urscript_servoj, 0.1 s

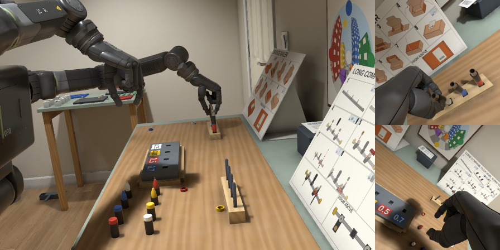R joints 131 47 -94 121 86 -86 74, 434 -149 232, 0 0 -100, 100 0 0, 13, tips 15 27 125, 15 66 125, 6 44 74, -10 40 66, -21 39 60. L joints 90 49 -75 79 66 -68 31, 643 319 87, 0 0 -100, -100 0 0, 1, tips 15 -35 124, 16 -59 125, 6 -44 72, -10 -40 64, -21 -39 58. Torso joints 231. Base. Camera 581 -996 371, -2 97 -24, 100 0 -10
servoj([2.2813, 0.8212, -1.6333, 2.1116, 1.5053, -1.5069, 1.2936]) # right
rq_move(220) # right
set_thumb([0.015, 0.027, 0.125]) # right
set_index([0.015, 0.066, 0.125]) # right
set_middle([0.006, 0.044, 0.074]) # right
set_ring([-0.010, 0.040, 0.066]) # right
set_little([-0.021, 0.039, 0.060]) # right
servoj([1.5793, 0.8637, -1.3094, 1.3825, 1.1576, -1.1800, 0.5372]) # left
rq_move(251) # left
set_thumb([0.015, -0.035, 0.124]) # left
set_index([0.016, -0.059, 0.125]) # left
set_middle([0.006, -0.044, 0.072]) # left
set_ring([-0.010, -0.040, 0.064]) # left
set_little([-0.021, -0.039, 0.058]) # left
set_torso([0.231])
set_base([0.000, 0.000, 0.0000])

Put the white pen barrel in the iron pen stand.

servoj([2.2830, 0.8217, -1.6321, 2.1122, 1.5067, -1.5080, 1.2936]) # right
rq_move(221) # right
set_thumb([0.015, 0.028, 0.124]) # right
set_ring([-0.011, 0.040, 0.066]) # right
servoj([1.6556, 0.8570, -1.3214, 1.3756, 1.1974, -1.2327, 0.5276]) # left
rq_move(255) # left
set_thumb([0.016, -0.047, 0.121]) # left
set_index([0.018, -0.048, 0.122]) # left
set_middle([0.006, -0.044, 0.069]) # left
set_ring([-0.010, -0.040, 0.061]) # left
set_little([-0.020, -0.040, 0.055]) # left
